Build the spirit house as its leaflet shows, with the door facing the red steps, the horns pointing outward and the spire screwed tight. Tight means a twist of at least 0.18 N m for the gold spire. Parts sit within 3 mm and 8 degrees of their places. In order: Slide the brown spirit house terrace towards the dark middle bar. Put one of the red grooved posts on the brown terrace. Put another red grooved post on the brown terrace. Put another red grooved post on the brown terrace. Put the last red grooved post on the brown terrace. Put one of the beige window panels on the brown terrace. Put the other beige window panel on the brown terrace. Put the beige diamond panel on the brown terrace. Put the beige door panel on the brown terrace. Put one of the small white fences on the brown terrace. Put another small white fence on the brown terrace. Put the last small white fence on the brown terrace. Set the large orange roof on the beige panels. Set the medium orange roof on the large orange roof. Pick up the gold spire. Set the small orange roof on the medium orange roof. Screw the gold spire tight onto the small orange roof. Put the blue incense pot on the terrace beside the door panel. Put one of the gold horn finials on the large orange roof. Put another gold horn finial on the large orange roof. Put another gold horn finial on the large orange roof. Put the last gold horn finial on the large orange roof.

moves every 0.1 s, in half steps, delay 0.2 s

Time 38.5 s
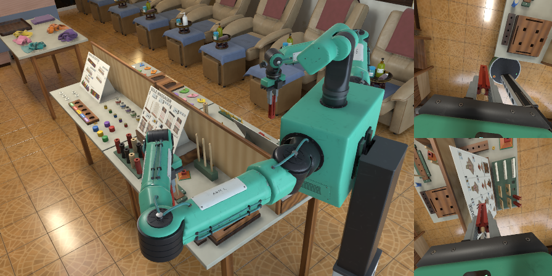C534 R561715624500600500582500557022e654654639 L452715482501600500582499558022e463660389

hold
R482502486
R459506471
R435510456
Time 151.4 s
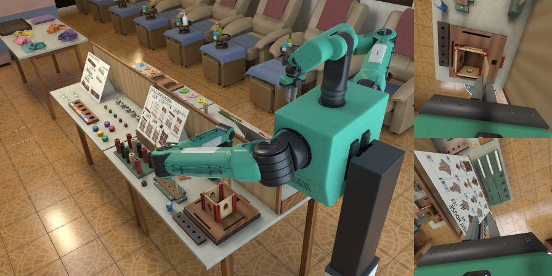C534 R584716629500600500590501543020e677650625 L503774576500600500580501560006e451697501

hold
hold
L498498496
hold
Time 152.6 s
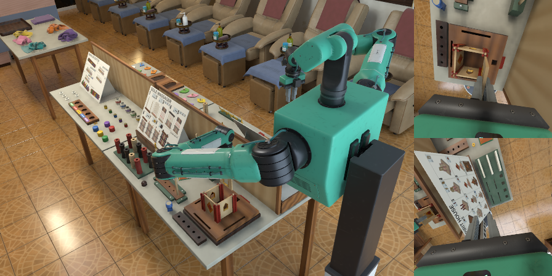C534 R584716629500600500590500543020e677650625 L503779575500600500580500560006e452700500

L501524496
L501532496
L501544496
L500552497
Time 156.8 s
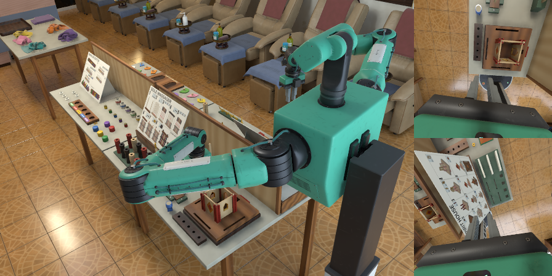C534 R584716629500600500590500543020e677650625 L472748535500600500587499550020e436676447

L449426432499506501500e512460415
L449426432499506501500
L448426433500506500500
L449428435499506499500
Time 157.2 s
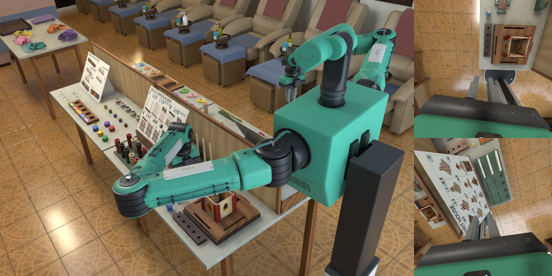C534 R584716629500600500590500543020e677651625 L461732521500600500589500546020e439669428

L459440444
L471456461499504501500
L484476479
L494490492
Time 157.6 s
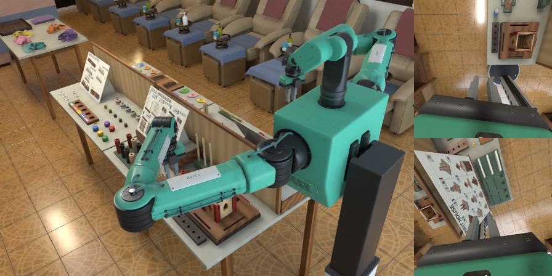C534 R584716629500600500590500543020e677651625 L450717508501600500591499542020e444666414

hold
hold
hold
hold
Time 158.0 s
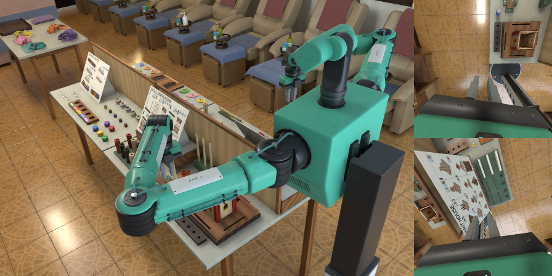C534 R584716629500600500590500543020e677651625 L449716507500600500591500542020e444666413

hold
B499496501
B497490502
B496484504
L510496501500500500500 B494479506
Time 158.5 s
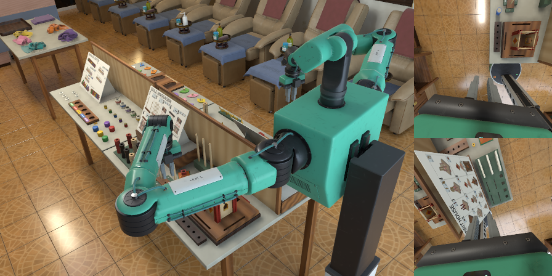C534 R584716629500600500590500543020e678651626 L450717507500600500591500542020e446666414

B493472507
B491466508
B490461509
B489457511
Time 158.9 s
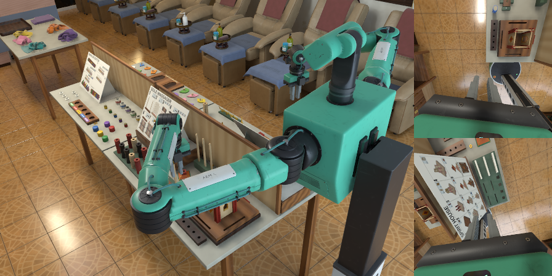C534 R594716636500600500589500545020e686651633 L462716510501600500590499544020e458666416

B488452512
B486447513
B485443514
B484439516
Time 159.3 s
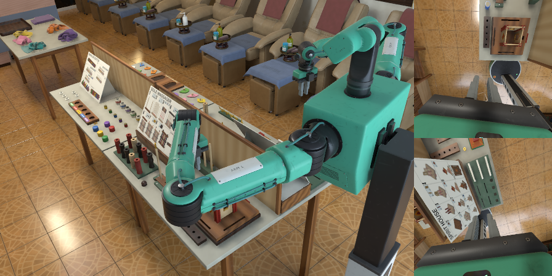C534 R605716644500600500588500548020e699651646 L478717515501600500588499547020e479666421

B484436516
B483433517
B483431517
B482429518
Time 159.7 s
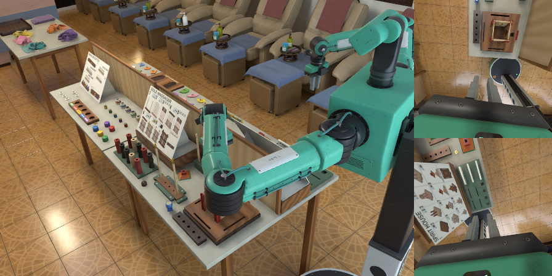C534 R625716660500600500585500553020e715651664 L505716524501600500586499552020e507666429

B482428518
B481428518
B482428518
B482428518
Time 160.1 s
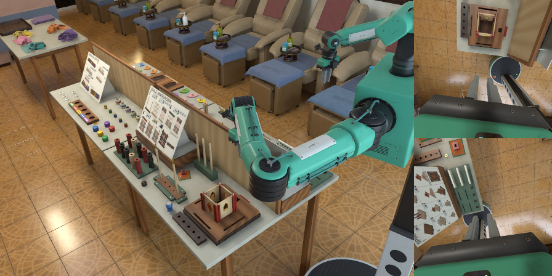C534 R641716675500600500583500556020e733651686 L527716533501600500583499556020e537666440

B482428518
L500498500 B482430517
B483432517
B483435516
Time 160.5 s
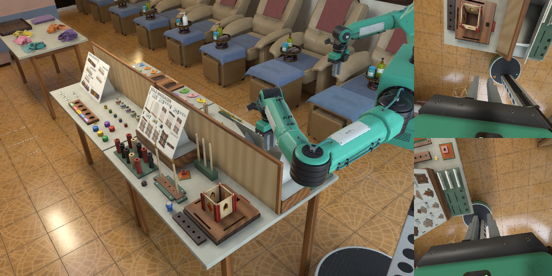C534 R658716692500600500579500561020e750651708 L552716545501600500580500560020e567666452

B484437516
B485440515
B486444514
B487449512
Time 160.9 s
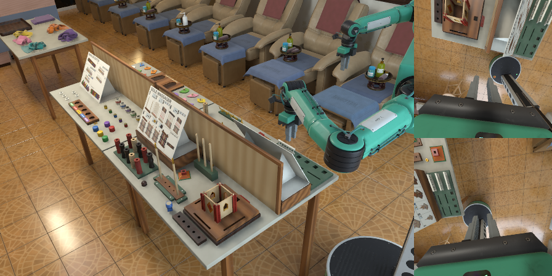C534 R675716710500600500576501565020e763651729 L577716558500600500577500564020e593666464

B488454511
B489459511
B490464510
B492469508
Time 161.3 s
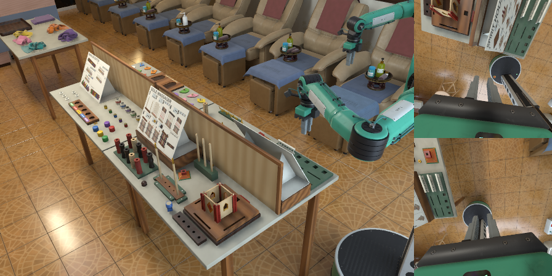C534 R683716722500600499574501567020e773651744 L590716566500600500575500566020e612666474

B493475506
B495481504
B497487503
B498493502
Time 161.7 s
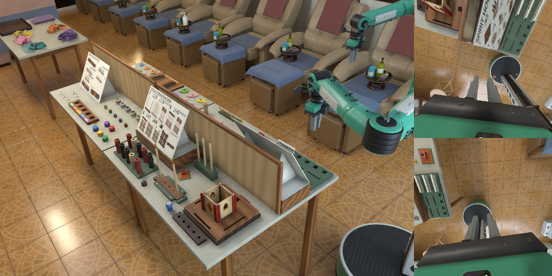C534 R689716729500600499573501568020e778651753 L599716571500600500573500568020e623666480

hold
hold
hold
hold
